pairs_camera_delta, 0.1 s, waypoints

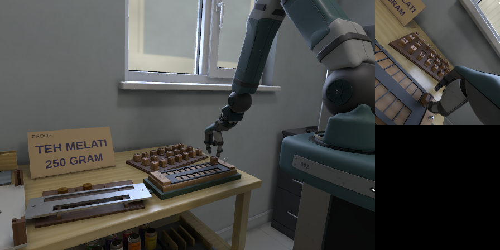R 100 103 931, 3 97 25, -56 -19 80, 19, tips 15 23 124, 15 70 126, 6 43 73. Base. Camera 365, 5 -98 -20

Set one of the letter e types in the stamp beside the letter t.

position x=-20 y=-39 z=+22 rotation rx=+0.1 ry=-0.1 rz=+0.1 grip=-1 thumb thumb_x=+0 thumb_y=+0 thumb_z=+0 index index_x=+0 index_y=+0 index_z=+0 middle middle_x=+0 middle_y=+0 middle_z=+0 | base forward=+0 left=+0 turn_left=+0.0
